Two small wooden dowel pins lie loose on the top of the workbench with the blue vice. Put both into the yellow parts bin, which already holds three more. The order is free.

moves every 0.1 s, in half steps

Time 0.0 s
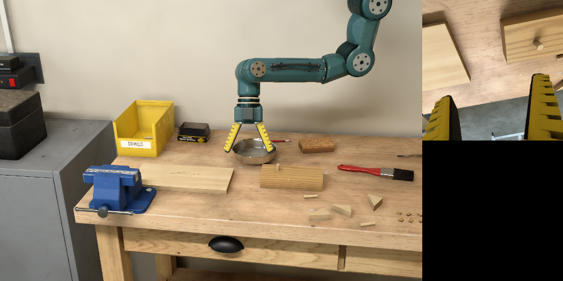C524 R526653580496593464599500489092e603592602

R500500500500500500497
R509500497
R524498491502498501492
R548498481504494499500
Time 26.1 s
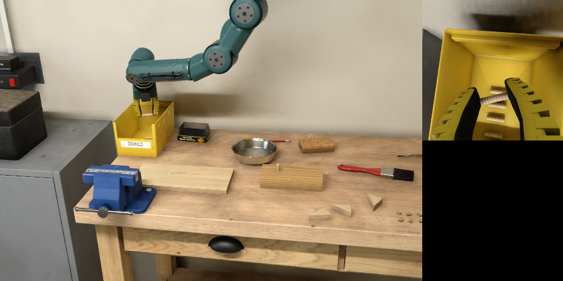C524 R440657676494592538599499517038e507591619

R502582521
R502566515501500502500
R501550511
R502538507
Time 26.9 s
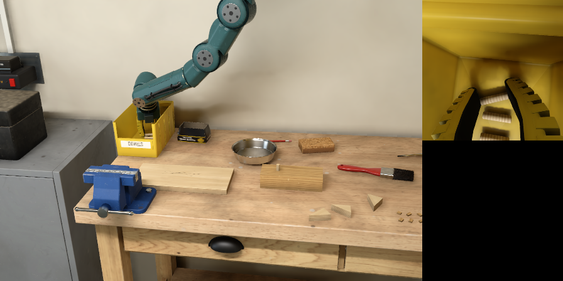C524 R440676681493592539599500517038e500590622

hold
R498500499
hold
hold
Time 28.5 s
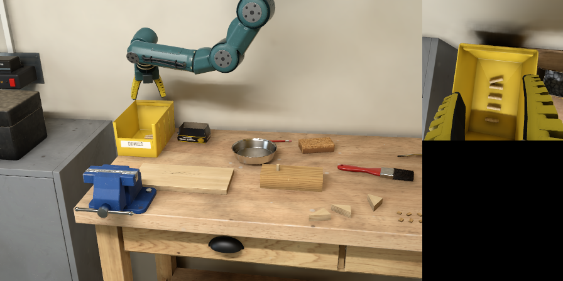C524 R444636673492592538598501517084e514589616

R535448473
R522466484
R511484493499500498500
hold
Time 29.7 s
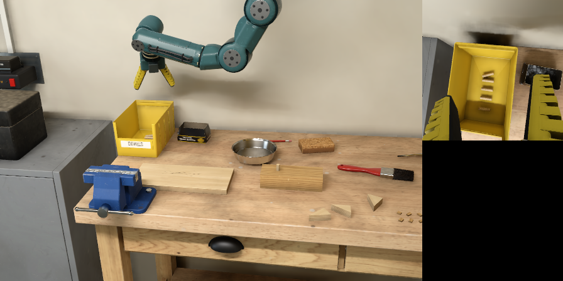C524 R450628669494592538599500517092e519589614

done
